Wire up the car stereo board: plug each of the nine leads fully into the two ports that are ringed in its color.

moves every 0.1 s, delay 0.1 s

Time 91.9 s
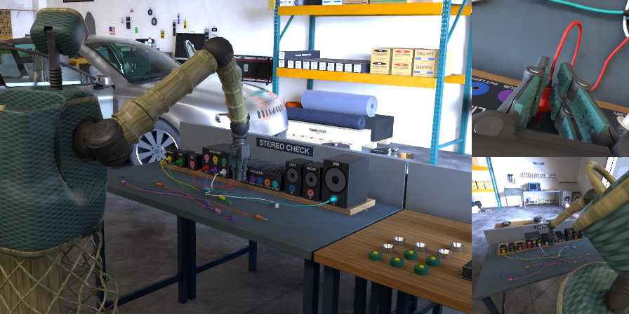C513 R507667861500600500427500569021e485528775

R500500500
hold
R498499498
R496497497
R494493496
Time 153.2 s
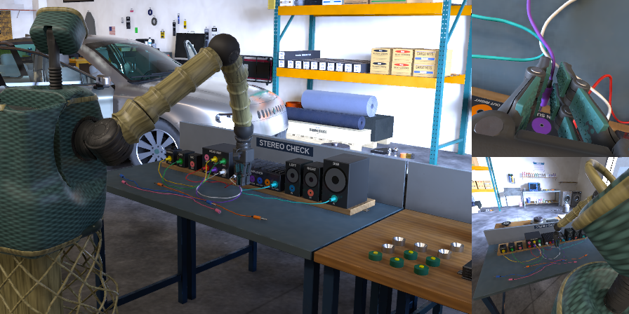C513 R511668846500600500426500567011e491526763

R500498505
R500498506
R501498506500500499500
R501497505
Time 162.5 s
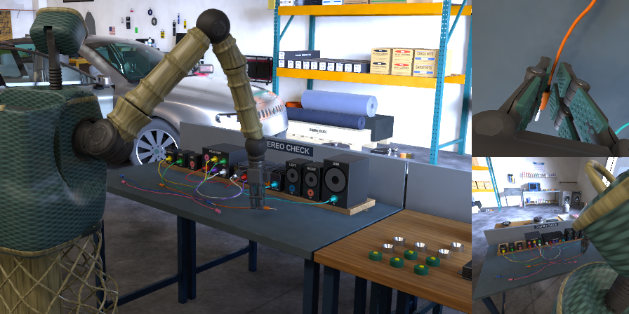C513 R526670771505600498532500595011e483505739

R523493511500482500500e513508480
R523496510500481500500e515510482
R523497510500481499500e516512482
R523497510500482499500e516513482
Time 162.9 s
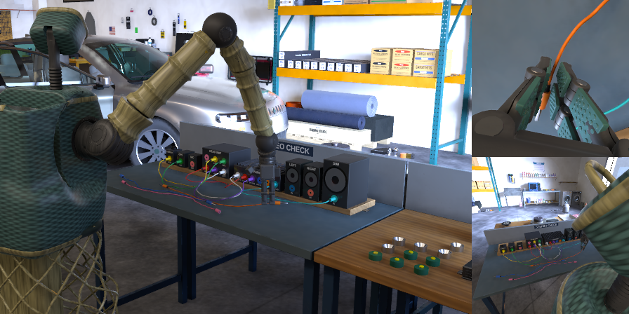C513 R536668776505600499504500600011e488508729

R523498510500482500500e516515483
R524498511501481500500e516516483
R524498510501481500500e516516483
R523497510500482500500e516517484
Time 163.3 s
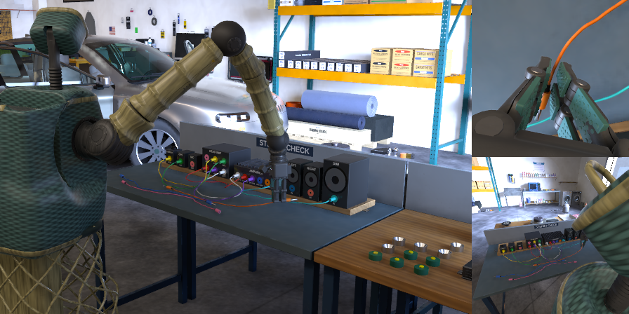C513 R547667780505600501476500597011e496515722

R523497510500482499500
R523498510500482499500
R523498511500481500500
R523499511501481500500
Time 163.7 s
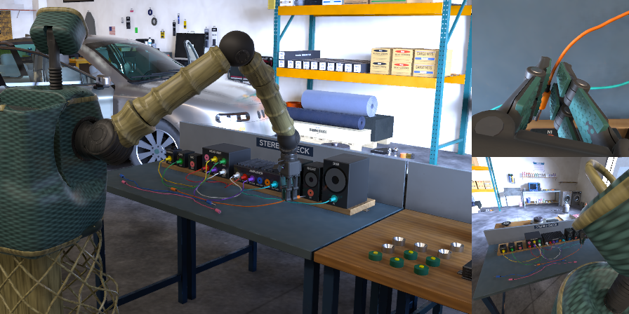C513 R557666784504600502450500587011e502523715

R522501510501483500500
R519503509500484499500
R512505507500488499500e510516496
R506504504500493500500
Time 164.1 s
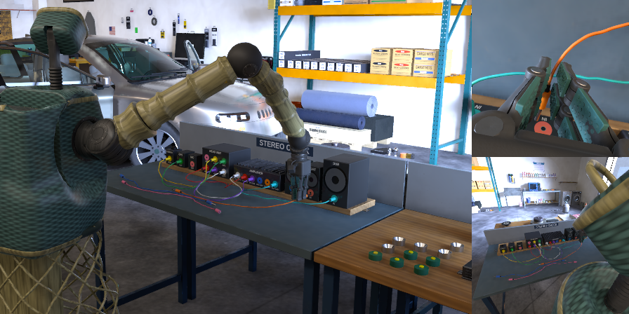C513 R567667789504600503429500571011e509532712

R502502501500497500500
hold
hold
hold
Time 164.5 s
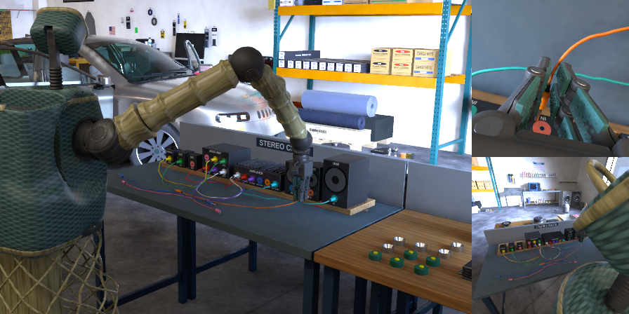C513 R568668789503600503427500568011e511535711

hold
R499499501
R498498503501499500500
R496497505
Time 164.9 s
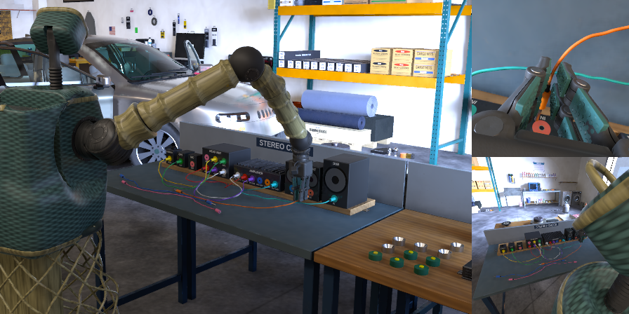C513 R568668790503600504427500568011e510535712

R496497505
R497497505
R499498505
R501499504
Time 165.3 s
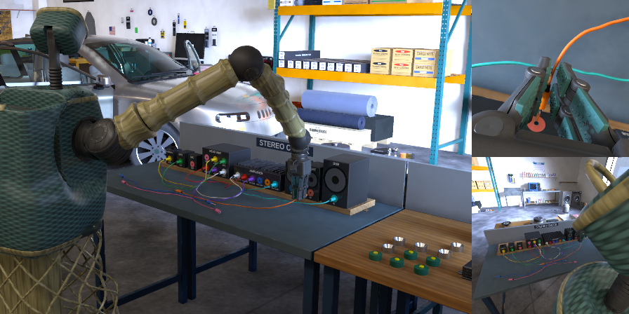C513 R566667792503600504426500567011e510534712

R502499504
R503499504
R503499504
R503500504
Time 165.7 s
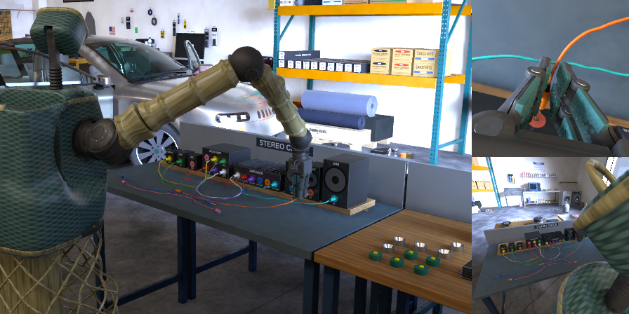C513 R568667793503600504426500567011e511535714

R503500504
R503499504
R503499504
R503499505
